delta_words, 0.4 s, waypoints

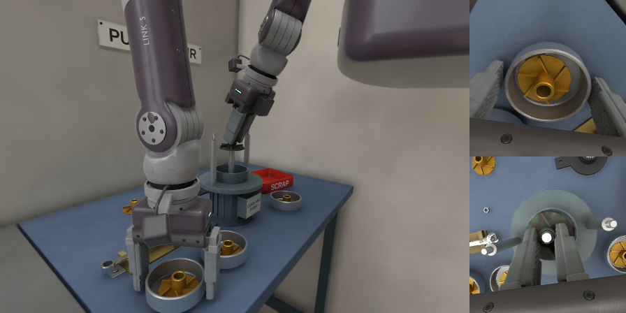R 1 79 543, -35 89 29, 65 1 76, 20. L -76 256 298, 1 100 0, -99 1 12, 94. Base. Camera 276, 1 23 97, 100 -3 0

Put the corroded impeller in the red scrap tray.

R right 3 up 45 away 3 tipaway 0 close 12 L left 3 up 25 away 1 cw 1 B500500500
